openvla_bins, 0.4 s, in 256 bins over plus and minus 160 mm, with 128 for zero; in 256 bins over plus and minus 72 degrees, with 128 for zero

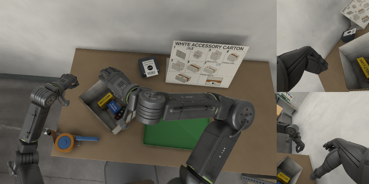R -94 -19 573, -29 3 96, -66 -73 -18, 81, tips 13 -10 103, 18 89 104, 3 89 105, -10 90 102, -23 88 86. L -314 -40 851, 9 14 99, -39 91 -9, 0, tips 12 -33 104, 18 -40 105, 3 -41 105, -10 -42 102, -23 -44 92. Base. Camera 1066, 0 -32 -95

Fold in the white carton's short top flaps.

128 130 133 128 128 128 255 128 128 128 128 128 128 128 128 128 128 128 128 128 128 128 129 130 132 128 128 128 0 128 128 128 128 128 128 128 128 128 128 128 128 128 128 128 128 128 128
